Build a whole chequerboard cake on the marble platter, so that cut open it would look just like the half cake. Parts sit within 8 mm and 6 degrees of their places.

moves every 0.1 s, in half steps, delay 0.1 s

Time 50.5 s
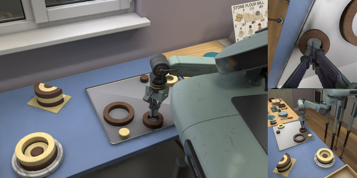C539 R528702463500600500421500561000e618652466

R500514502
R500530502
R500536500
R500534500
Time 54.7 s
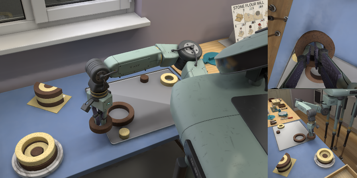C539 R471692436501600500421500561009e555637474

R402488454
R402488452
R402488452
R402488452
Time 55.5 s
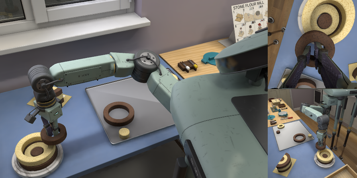C539 R429688417501600500421501561009e514636454

R424508463
R449516478
R471520489
R488514501
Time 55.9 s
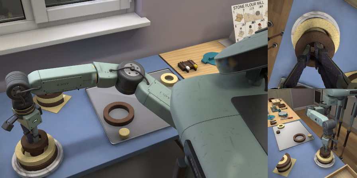C539 R415690410501600500421501561009e500640440

hold
hold
hold
R500510502
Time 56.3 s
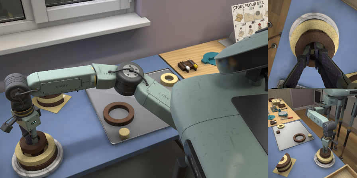C539 R414691410500600500421500561009e499641439

R500522502
R502526502
R502524500
R500524498
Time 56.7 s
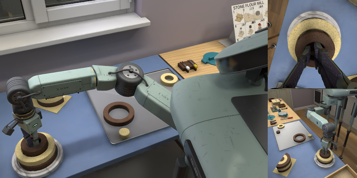C539 R415696410500600500421500561009e499643441

R500524500
R500522500
R500518500
hold
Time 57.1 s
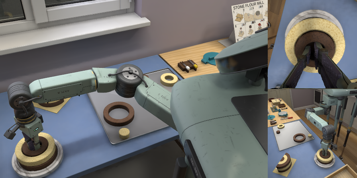C539 R415700410500600500421500561009e499644441

hold
hold
R498508502500500500495
R498512502500500500495
R498512502
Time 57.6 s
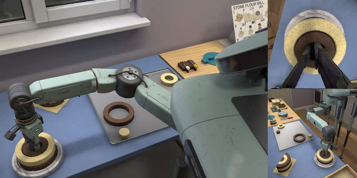C539 R415700410500600500421500561008e499645441

hold
R500500500
hold
hold
hold
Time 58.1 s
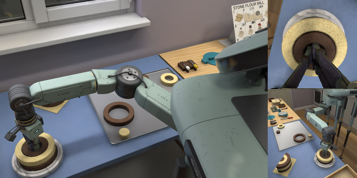C539 R414702410500600500421500561000e499646441

R500482500
R502462500
R510450504
R524450509500500500540
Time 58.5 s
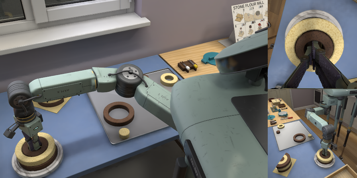C539 R415697410500600500421500561000e499644441

R555464522500500500540
R586480534500500500540
R604496543500500500540
R608502545498500498540
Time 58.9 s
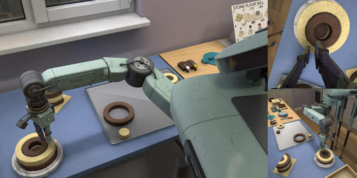C539 R428691416499600501421499561016e508639449

R608508543498500498535
R610510545
R610510545
R610510545
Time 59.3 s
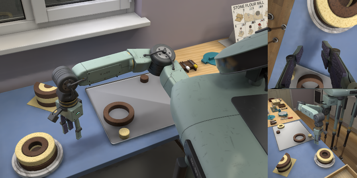C539 R453692426499600500421499561055e534636467

R610512543
R610514545
R612514545
R608516543
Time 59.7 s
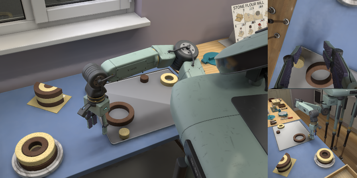C539 R473695433499600500421499561055e552636473

R600522540
R588528536
R561530525
R533526515
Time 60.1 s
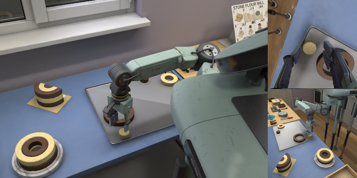C539 R493699441499600500421499561055e575640477

R512516505
hold
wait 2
R500510500
R500518500
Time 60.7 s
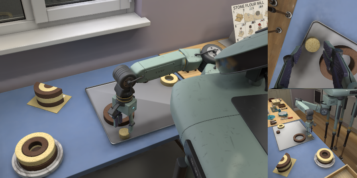C539 R496702442500600500421500561055e579642477

R498526500
R500526500
R500522500
R500516500
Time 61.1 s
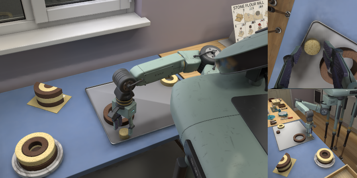C539 R495707442500600500421500561055e579644478

hold
hold
hold
R500500500500500500488
hold
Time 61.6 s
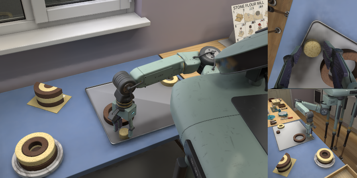C539 R495709442500600500421500561055e579645478

hold
hold
hold
hold
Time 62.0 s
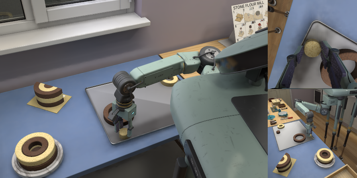C539 R495709442500600500421500561044e579645478

hold
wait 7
R500484500
R500468500
R498454500
